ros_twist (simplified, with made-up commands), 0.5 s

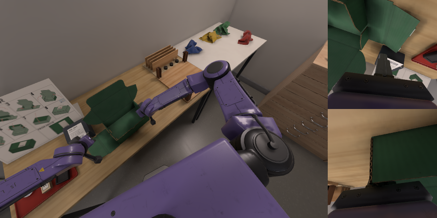R 544 -81 24, 54 16 -83, -32 95 -3, 13. L 444 223 109, 60 2 -80, -30 93 -21, 0. Base. Camera 108 -32 695, 48 -24 -84, -45 -89 0

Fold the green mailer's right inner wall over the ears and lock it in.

right_twist: {linear: {x: 0.009, y: -0.023, z: 0.013}, angular: {x: 0.00, y: 0.00, z: 0.01}}
right_gripper: {position: 0.004}
left_twist: {linear: {x: -0.007, y: 0.015, z: -0.040}, angular: {x: -0.04, y: -0.02, z: 0.01}}
left_gripper: {position: 0.000}
cmd_vel: {linear: {x: 0.000, y: 0.000}, angular: {z: 0.000}}
